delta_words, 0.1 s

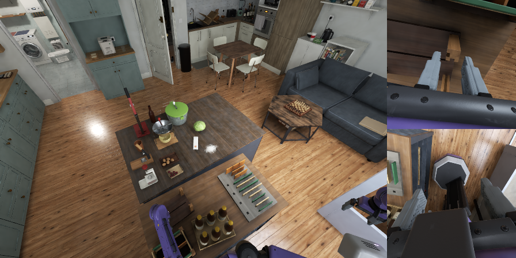R 782 902 238, 0 100 0, 77 0 -64, 94. L -228 1161 273, 0 100 1, -84 0 -55, 36. Base. Camera 1315, -3 73 68, 100 3 0

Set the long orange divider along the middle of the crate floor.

R right 1 tipaway 0 L right 29 up 38 away 25 cw 6 close 12 B500500500
